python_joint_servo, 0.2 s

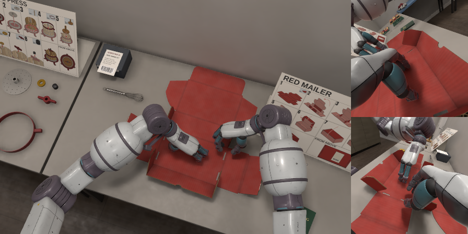R joints 80 26 -48 64 93 -94 -56, 764 -130 873, -31 0 -95, 0 100 0, 30, tips 22 33 153, 29 83 155, 6 83 155. L joints 64 23 -41 88 71 -81 -50, 707 17 822, 1 0 -100, -1 100 0, 87, tips 22 -3 153, 30 -111 154, 6 -110 154. Torso joints 472. Base. Camera 325 -127 2194, 35 16 -92, 35 -94 -3
right.servo_j([1.395, 0.460, -0.844, 1.112, 1.625, -1.636, -0.982])
right.gripper.move(0.030)
right.move_thumb(0.022, 0.033, 0.153)
right.move_index(0.029, 0.083, 0.155)
right.move_middle(0.006, 0.083, 0.155)
left.servo_j([1.116, 0.409, -0.717, 1.541, 1.243, -1.416, -0.876])
left.gripper.move(0.087)
left.move_thumb(0.022, -0.003, 0.153)
left.move_index(0.030, -0.111, 0.154)
left.move_middle(0.006, -0.110, 0.154)
torso.move(0.472)
base.move(0.000, 0.000, 0.000)

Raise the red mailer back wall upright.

right.servo_j([1.402, 0.450, -0.846, 1.089, 1.622, -1.637, -0.993])
right.gripper.move(0.029)
right.move_index(0.029, 0.084, 0.154)
right.move_middle(0.006, 0.082, 0.155)
left.servo_j([1.104, 0.406, -0.722, 1.517, 1.242, -1.403, -0.903])
left.gripper.move(0.086)
left.move_thumb(0.021, -0.006, 0.153)
left.move_index(0.030, -0.111, 0.155)
left.move_middle(0.005, -0.111, 0.154)
torso.move(0.471)
